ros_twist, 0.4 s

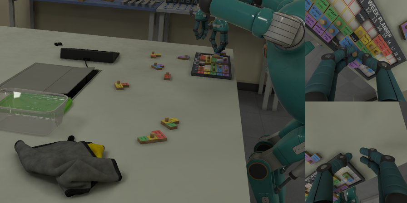R 579 -377 88, -1 0 -100, -30 -95 0, 16, tips 0 -17 145, 12 16 147, -12 16 147. L 422 -174 83, 0 0 -100, 88 -47 0, 2, tips 0 10 146, 12 -10 147, -12 -9 147. Base. Camera -70 1749 539, 36 -86 -36, -91 -41 7

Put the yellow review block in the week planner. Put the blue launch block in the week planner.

right_twist: {linear: {x: 0.000, y: 0.000, z: 0.000}, angular: {x: 0.00, y: 0.00, z: 0.00}}
right_gripper: {position: 0.017}
right_thumb: {thumb_x: 0.000, thumb_y: 0.000, thumb_z: 0.000}
right_index: {index_x: 0.000, index_y: 0.000, index_z: 0.000}
right_middle: {middle_x: 0.000, middle_y: 0.000, middle_z: 0.000}
left_twist: {linear: {x: -0.005, y: -0.128, z: -0.038}, angular: {x: 0.01, y: 0.00, z: 0.11}}
left_gripper: {position: 0.000}
left_thumb: {thumb_x: 0.000, thumb_y: 0.000, thumb_z: 0.000}
left_index: {index_x: 0.000, index_y: 0.000, index_z: 0.000}
left_middle: {middle_x: 0.000, middle_y: 0.000, middle_z: 0.000}
cmd_vel: {linear: {x: 0.000, y: 0.000}, angular: {z: 0.000}}
